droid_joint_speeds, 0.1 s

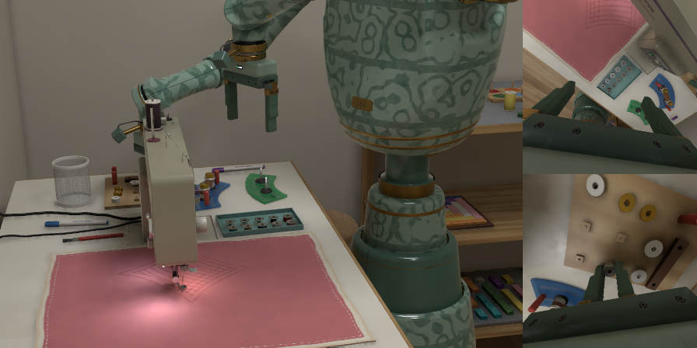R joints 19 38 -21 82 73 -102 42, 418 -393 26, -1 0 -100, 2 -100 0, 19. L joints 107 0 -116 90 -97 76 -117, 409 -43 252, 0 0 -100, 0 -100 0, 110. Torso joints 400. Base. Camera 1397 1222 696, -59 -74 -33, -78 63 -2

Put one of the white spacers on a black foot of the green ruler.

[0.01, 0.02, 0.01, 0.03, 0.04, -0.04, 0.03, 0.86, 0.00, 0.00, 0.00, 0.00, 0.00, 0.00, 0.00, 0.00, 0.000, 0.000, 0.000, 0.00]
